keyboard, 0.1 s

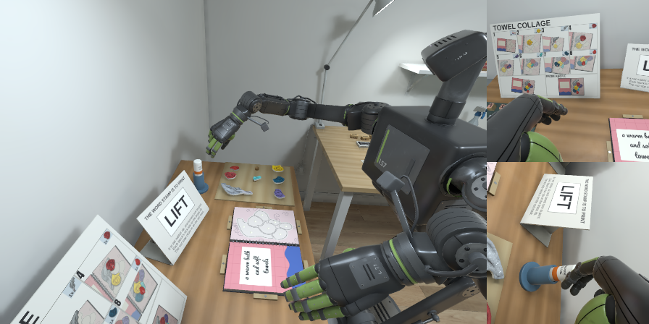R -85 456 837, -37 89 27, -59 0 -81, 52, tips 15 13 124, 24 80 126, 7 80 125, -10 40 66, -22 40 59. L 143 395 265, -17 88 44, 93 0 37, 96, tips 15 12 123, 21 -106 124, 4 -106 125, -13 -107 122, -28 -104 102. Base. Camera 1454, 2 52 85, 100 -3 0

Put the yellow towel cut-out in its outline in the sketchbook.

R> d18 w11 k1 e1 l1
